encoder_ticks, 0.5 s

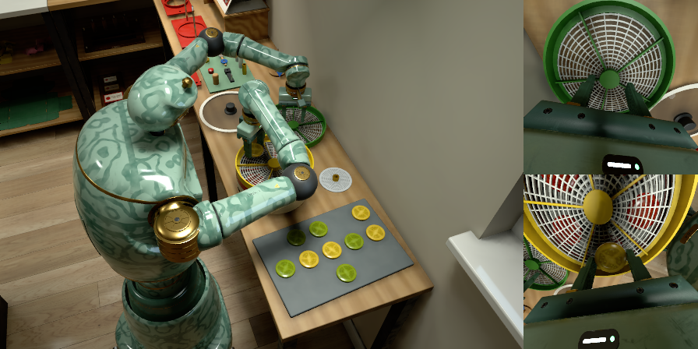R joints 99 -5 -77 96 137 -129 21, 373 96 143, -1 1 -100, -81 -58 0, 54. L joints 113 40 -113 81 -105 91 -102, 580 276 58, 0 -1 -100, -93 38 0, 54. Torso joints 266. Base. Camera 78 -827 1107, 22 63 -75, 94 -33 0
3180,1995,1175,3136,3601,584,2284,54,3333,2507,757,2965,857,3086,883,54,266,0,0,2048

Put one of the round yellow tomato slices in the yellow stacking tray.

3151,1992,1157,3139,3564,594,2278,61,3333,2507,757,2966,857,3086,883,54,266,0,0,2048
